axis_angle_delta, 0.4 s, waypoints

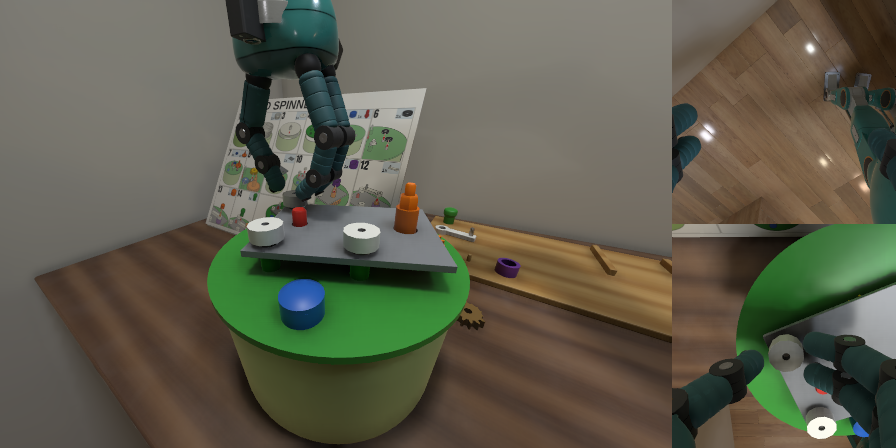R 418 -57 166, 0 1 -100, -72 -70 0, 25, tips 0 -22 145, 12 21 146, -12 21 146. L 233 419 302, 1 0 -100, -1 -100 0, 112, tips 0 65 146, 12 -64 147, -12 -64 147. Base. Head -18 24. Camera 196 -29 216, 87 -28 -41, -31 -95 0

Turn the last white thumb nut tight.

right position: 0.0 0.0 -1.0; rotation: 0.07 0.33 -0.94 0.1; gripper: 1.4; thumb: 0.0 0.7 0.0; index: 0.0 -0.6 0.0; middle: 0.0 -0.6 0.0
left position: 0.0 0.0 0.0; thumb: 0.0 0.1 0.0; index: 0.0 0.0 0.0; middle: 0.0 0.0 0.0
base: 0.0 0.0 0.0
